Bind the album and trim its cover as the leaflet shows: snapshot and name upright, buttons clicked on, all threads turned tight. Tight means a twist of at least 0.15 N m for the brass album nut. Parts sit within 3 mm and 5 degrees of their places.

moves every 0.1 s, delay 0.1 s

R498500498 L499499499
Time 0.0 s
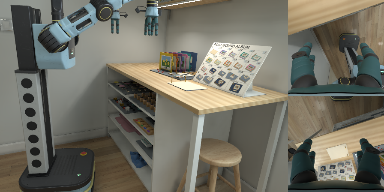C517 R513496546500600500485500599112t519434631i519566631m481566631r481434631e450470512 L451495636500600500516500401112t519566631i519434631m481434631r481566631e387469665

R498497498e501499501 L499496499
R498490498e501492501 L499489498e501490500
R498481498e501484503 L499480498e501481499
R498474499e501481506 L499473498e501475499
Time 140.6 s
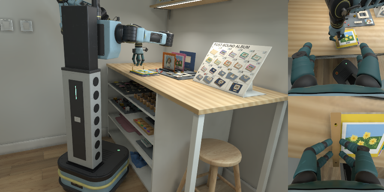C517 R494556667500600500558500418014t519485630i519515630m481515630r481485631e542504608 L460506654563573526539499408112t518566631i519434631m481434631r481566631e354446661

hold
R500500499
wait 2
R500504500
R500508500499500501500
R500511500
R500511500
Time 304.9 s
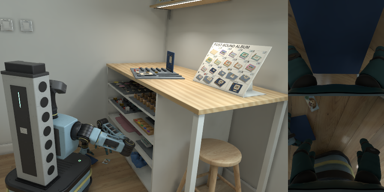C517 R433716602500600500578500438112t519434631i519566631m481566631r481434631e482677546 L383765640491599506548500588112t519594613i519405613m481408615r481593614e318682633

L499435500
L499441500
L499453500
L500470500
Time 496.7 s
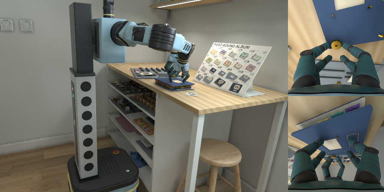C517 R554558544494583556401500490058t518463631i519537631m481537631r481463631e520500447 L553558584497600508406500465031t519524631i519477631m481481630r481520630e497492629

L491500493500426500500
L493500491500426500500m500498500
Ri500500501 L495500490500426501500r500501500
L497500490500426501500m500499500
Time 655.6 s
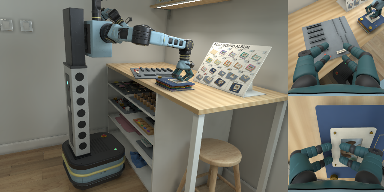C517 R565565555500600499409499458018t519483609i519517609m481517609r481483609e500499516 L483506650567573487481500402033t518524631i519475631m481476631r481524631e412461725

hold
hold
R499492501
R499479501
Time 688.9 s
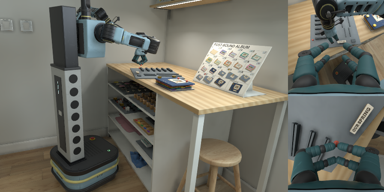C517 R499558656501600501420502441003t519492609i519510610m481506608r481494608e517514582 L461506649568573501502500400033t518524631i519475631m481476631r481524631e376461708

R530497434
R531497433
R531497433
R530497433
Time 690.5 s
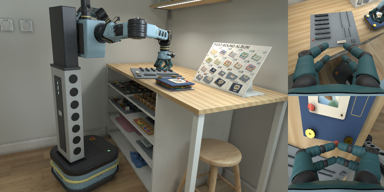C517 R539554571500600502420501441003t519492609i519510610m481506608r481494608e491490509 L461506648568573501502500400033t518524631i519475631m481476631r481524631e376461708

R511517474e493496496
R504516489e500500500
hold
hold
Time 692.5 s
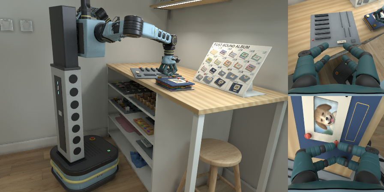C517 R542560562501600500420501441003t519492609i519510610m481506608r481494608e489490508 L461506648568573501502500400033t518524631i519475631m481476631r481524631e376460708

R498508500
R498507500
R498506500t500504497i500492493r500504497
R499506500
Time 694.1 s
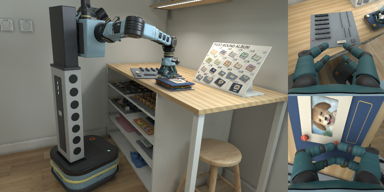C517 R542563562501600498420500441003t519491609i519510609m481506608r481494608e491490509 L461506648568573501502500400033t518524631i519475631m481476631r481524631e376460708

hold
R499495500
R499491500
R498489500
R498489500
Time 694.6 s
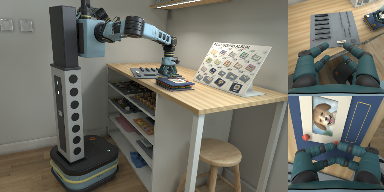C517 R542561562501600498420500441003t519491609i519510609m481506608r481494608e490490509 L461506648568573501502500400033t518524631i519475631m481476631r481524631e376460708

hold
hold
R499498500
hold
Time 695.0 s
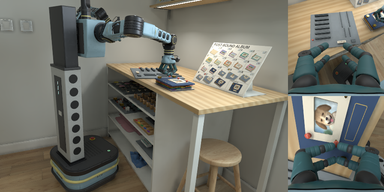C517 R542559562501600498420500441003t519491609i519510609m481506608r481494608e490489508 L461506648568573501502500400033t518524631i519475631m481476631r481524631e376460708

hold
R499503500500500501500
R499507500500500502500
R499509500
R499509500
R499508499
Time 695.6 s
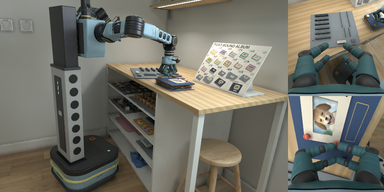C517 R542561562499600498420498441003t519491609i519510609m481506608r481494608e491490509 L461506648568573501502500400033t518524631i519475631m481476631r481524631e376460708

R499507500
R499507500
R499507500
hold
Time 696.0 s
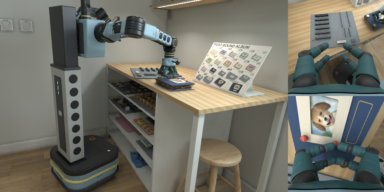C517 R542563562499600498420498441003t519491609i519510609m481506608r481494608e491490509 L461506648568573501502500400033t518524631i519475631m481476631r481524631e376460708

hold
R499502500
R499498500
R499497500
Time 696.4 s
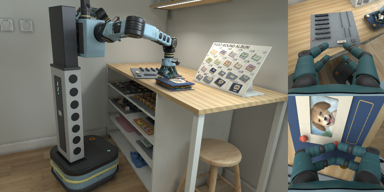C517 R542564562500600498420498441003t519491608i519510608m481506608r481494608e491490509 L461506649568573501502500400033t518524631i519475631m481476631r481524631e376460708

R499496500
R499496500501500500500
hold
hold
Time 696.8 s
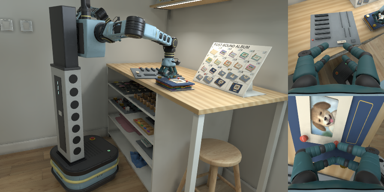C517 R542563562499600498420498441003t519491609i519510609m481506608r481494608e491490509 L461506648568573501502500400033t518524631i519475631m481476631r481524631e376460708

hold
Rt500502499i500496497m500498499r500502499
Rt500500499i500500499m500500499r500500499
Rt500498500i500502500m500502500r500498500
Rt500495500i500505500m500504500r500496500
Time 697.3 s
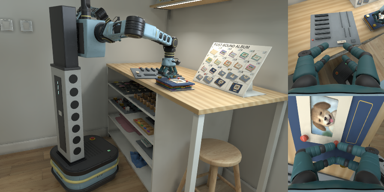C517 R543563562499600499420499441003t519491609i519510609m481507608r481494608e491490509 L461506648568573501502500400033t518524631i519475631m481476631r481524631e376460708

Rt500493500i500506500m500507500r500492500
Ri500504500m500507501r500493501
hold
Rr500497501
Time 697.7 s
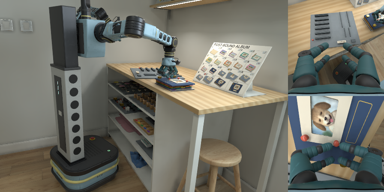C517 R543563562499600499420499441015t519485609i519516610m481514608r481487608e491490509 L461506648568573501502500400033t518524631i519475631m481476631r481524631e376460708

R498492500
R498481502
R494475513
R487477531
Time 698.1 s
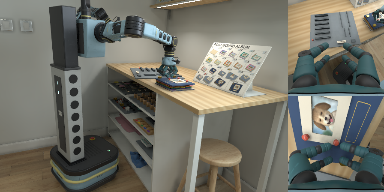C517 R542561562499600499420499441016t519484609i519516610m481515609r481485609e491490509 L461506648568573501502500400033t518524631i519475631m481476631r481524631e376460708

R481484549
R477492561
R476497566
R475499567
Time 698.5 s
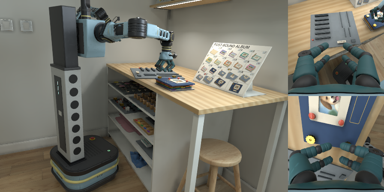C517 R537555577499600498420498441016t519484609i519516610m481515609r481485609e499494515 L461506648568573501502500400033t518524631i519475631m481476631r481524631e376460708

R474500567501500500500
R473500568
R473501568
R473500568
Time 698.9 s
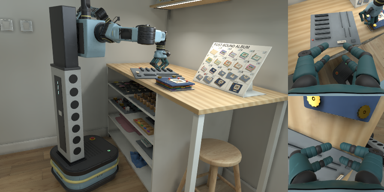C517 R531555596499600498420498441016t519484609i519516610m481515609r481485609e507500525 L461506648568573501502500400033t518524631i519475631m481476631r481524631e376460708

R474500568e526520561
R474500568e521519562
R474500568e516516566
R473500568e511513567
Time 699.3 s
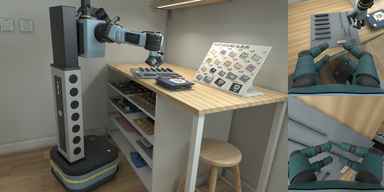C517 R522555621499600498420498441016t519484609i519516610m481515609r481485609e518509549 L461506648568573501502500400033t518524631i519475631m481476631r481524631e376460708

R473501568
R474501567
R474501567
R474500567502500499500
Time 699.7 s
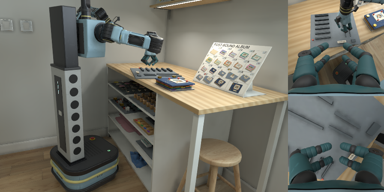C517 R515556640499600498420498441016t519484609i519516610m481515609r481485609e520511566 L461506648568573501502500400033t518524631i519475631m481476631r481524631e376460708

R474501567
R474501567
R474501567
R474501567
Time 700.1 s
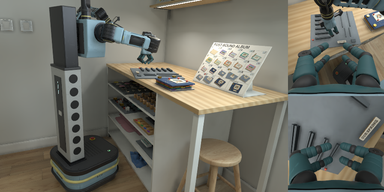C517 R508556662499600498420498441016t519484609i519516610m481515609r481485609e516512588 L461506649568573501502500400033t518524631i519475631m481476631r481524631e376460708

R475501567
R475500567
R476504564
R478510560
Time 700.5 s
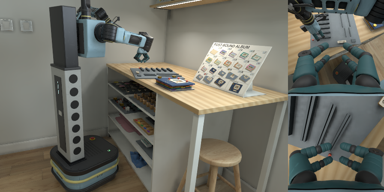C517 R499557687499600498420498441016t519484609i519516610m481515609r481485609e500508614 L461506649568573501502500400033t518524631i519475631m481476631r481524631e376460708

R483517546
R489523528
R496522512
R500515503
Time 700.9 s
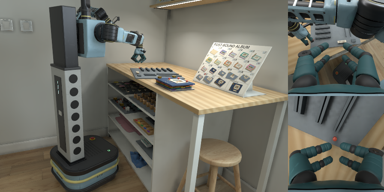C517 R493562701499600498420498441016t519484609i519516610m481515609r481485609e484506626 L461506649568573501502500400033t518524631i519475631m481476631r481524631e376460708

hold
hold
hold
R500500498
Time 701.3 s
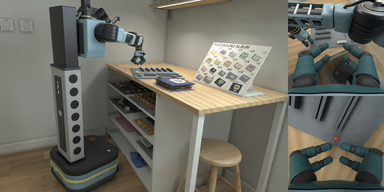C517 R493565702500600500420500441016t519484609i519516610m481515609r481485609e483507626 L461506649568573501502500400033t518524631i519475631m481476631r481524631e376460708

hold
hold
R501506497501500500500
R502512496
R502516496
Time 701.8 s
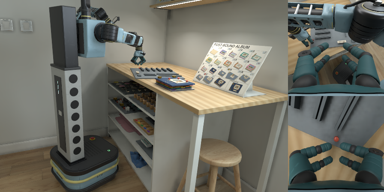C517 R494566702500600500420500441016t519484609i519516610m481515609r481485609e484508625 L461506649568573501502500400033t518524631i519475631m481476631r481524631e376460708

R501515497
R500511498
hold
hold
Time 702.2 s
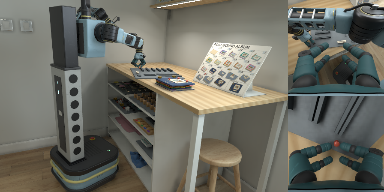C517 R494570701500600500420500441016t519484609i519516610m481515609r481485609e484510625 L461506649568573501502500400033t518524631i519475631m481476631r481524631e376460708

hold
hold
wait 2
R500499496
hold
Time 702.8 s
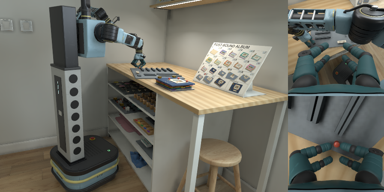C517 R494571701500600500420500441016t519484609i519516610m481515609r481485609e484510625 L461506649568573501502500400033t518524631i519475631m481476631r481524631e376460708

hold
hold
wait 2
Rt500505500i500494499m500496500r500505500
hold
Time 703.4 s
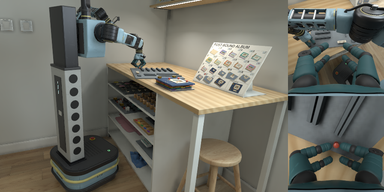C517 R494571701500600500420500441015t519484609i519516610m481515609r481485609e485510625 L461506649568573501502500400033t518524631i519475631m481476631r481524631e376460708

Rt500505500m500496501r500505500
Rt500505500i500495500m500496501r500505500
Rt500505500i500495500m500495500r500505500
R500500498t500499500i500501500m500495500r500505500
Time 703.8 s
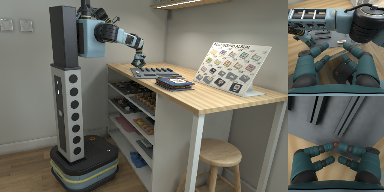C517 R494571701500600500420500441004t519490609i519510609m481511609r481490609e485510625 L461506649568573501502500400033t518524631i519475631m481476631r481524631e376460708

Rt500499499m500495500r500504500
Rt500503498i500497498m500499499r500501499
Rt500504498i500495498m500497497r500502497
Ri500495498
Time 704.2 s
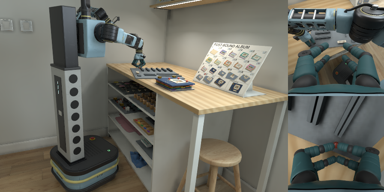C517 R494571701500600500420500441003t519491609i519510609m481507609r481494609e485510625 L461506649568573501502500400033t518524631i519475631m481476631r481524631e376460708

R500493498m500498497
R500481498
R502470491i500495497m500498498
R507463478t500504498i500494496m500497498r500503498
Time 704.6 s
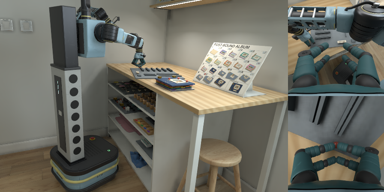C517 R494566701500600500420500441003t519491609i519510610m481507608r481494608e487509624 L461506649568573501502500400033t518524631i519475631m481476631r481524631e376460708

R514467461
R520478446t500505497i500492495m500496497r500504497
R524488436
R525495431
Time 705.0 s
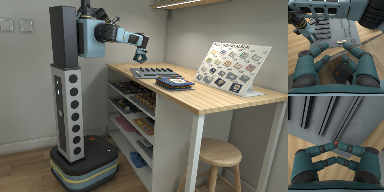C517 R500558687501600502420501441003t519491609i519510610m481506607r481494607e504509610 L461506649568573501502500400033t518524631i519475631m481476631r481524631e376460708

R525497429
R525498429
R525498429
R525498429
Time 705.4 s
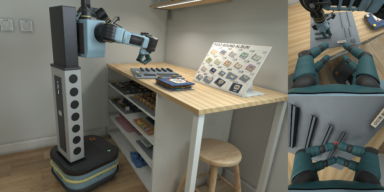C517 R507557665500600502420502441003t519491609i519510610m481506607r481494607e516512588 L461506649568573501502500400033t518524631i519475631m481476631r481524631e376460708

R525498430
R525498430
R525498430
R525498430
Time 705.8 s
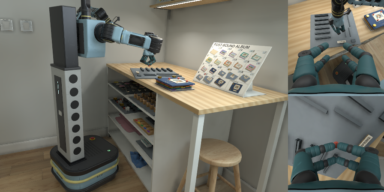C517 R515557643500600502420501441003t519491609i519510610m481506607r481494607e520511566 L461506648568573501502500400033t518524631i519475631m481476631r481524631e376461708

R525498430
R525498431
R525498431499500500500
R524498431
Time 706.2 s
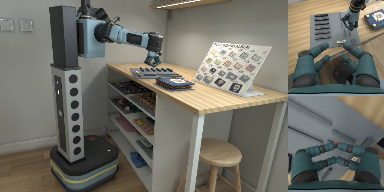C517 R523556624500600502420501441003t519491609i519510610m481506607r481494607e518509549 L461506648568573501502500400033t518524631i519475631m481476631r481524631e376461708

R524498430
R524497430
R525497431
R524497432i500492493
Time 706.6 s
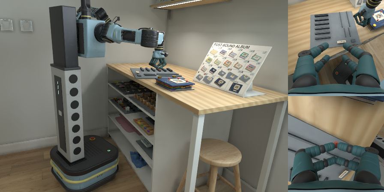C517 R530556601500600502420501441003t519491609i519510610m481506607r481494607e511502529 L461506648568573501502500400033t518524631i519475631m481476631r481524631e376461708

R524497432
R524497432
R524496431
R524497431e469484476
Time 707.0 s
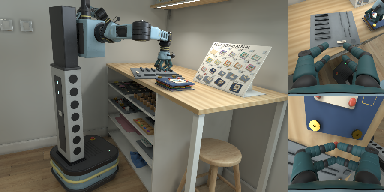C517 R538555580500600501420501441003t519491609i519510609m481506607r481494607e499494515 L461506648568573501502500400033t518524631i519475631m481476631r481524631e376461708

R524497431
R524497432
R524498433
R523500435
